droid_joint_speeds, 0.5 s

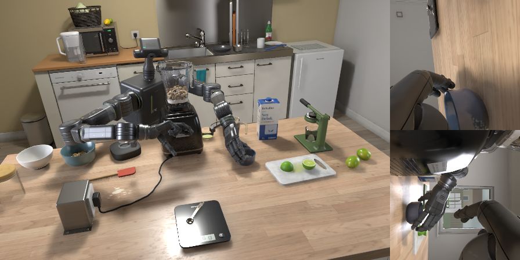R joints 98 86 -78 98 151 -40 -114, 552 -371 1048, 86 18 -48, 0 94 35, 96, tips 15 -12 123, 24 105 125, 6 107 125, -10 40 66, -21 39 60. L joints 99 -11 -84 41 64 -39 -36, 725 -171 937, 74 12 -67, -16 99 0, 96, tips 15 12 123, 22 -105 124, 4 -106 125, -13 -107 122, -28 -105 102. Torso joints 187. Camera 1213 -1175 1628, -53 72 -45, 82 57 -5

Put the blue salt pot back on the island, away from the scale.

[0.00, 0.00, 0.00, 0.00, 0.00, 0.00, 0.00, 0.00, 0.000, 0.000, 0.000, 0.000, 0.000, 0.000, 0.000, 0.000, 0.000, 0.000, 0.000, 0.000, 0.000, 0.000, 0.000, 0.00, 0.00, 0.00, 0.00, 0.00, 0.00, 0.00, 0.15, 0.000, -0.020, 0.003, 0.000, 0.021, 0.003, 0.000, 0.025, 0.000, 0.000, 0.025, 0.000, 0.000, 0.017, 0.009, 0.000]
